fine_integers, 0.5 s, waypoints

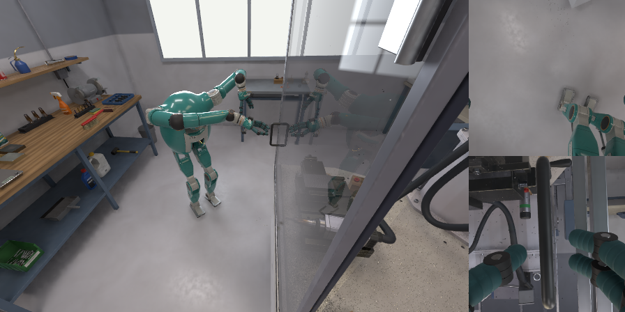R 625 223 1115, 72 58 -38, -63 78 0, 35, tips 0 -26 145, 12 26 146, -12 26 146. L 273 374 1081, 22 7 -97, 30 -95 0, 126, tips 0 75 145, 12 -74 147, -12 -74 147. Base. Camera 1316 -527 1727, -63 46 -62, 62 79 -4
62481,22334,111493,-6703,18747,4413,3463,0,-2554,14458,1151,2619,14622,-1151,2619,14622,27272,37386,108091,-30471,-4693,-3498,12610,0,7514,14544,1151,-7406,14655,-1151,-7406,14654,0,0,0

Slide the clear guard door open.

66959,25375,112208,-6364,18417,4432,4065,0,-3038,14476,1151,2836,14691,-1151,2837,14690,27244,37428,108128,-30479,-4692,-3498,12610,0,7515,14544,1151,-7406,14655,-1152,-7406,14655,-31,33,-4
